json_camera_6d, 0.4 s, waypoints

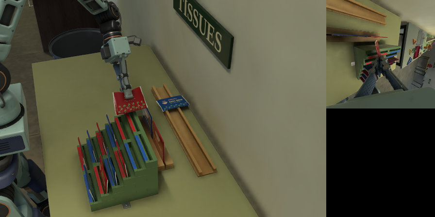R -121 -50 1286, 25 97 -4, 50 -16 -85, 1. Base. Camera 971, -1 -79 -61
{"arm": {"position": [-0.121, -0.050, 1.286], "rotation": [0.831, -0.194, 0.522, 0.497, -0.164, -0.852], "gripper": 0.001}, "base": [0.000, 0.000, 0.000]}

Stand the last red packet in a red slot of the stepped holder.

{"arm": {"position": [-0.124, -0.050, 1.259], "rotation": [0.567, -0.266, 0.779, 0.809, 0.002, -0.588], "gripper": 0.000}, "base": [0.000, 0.000, 0.000]}
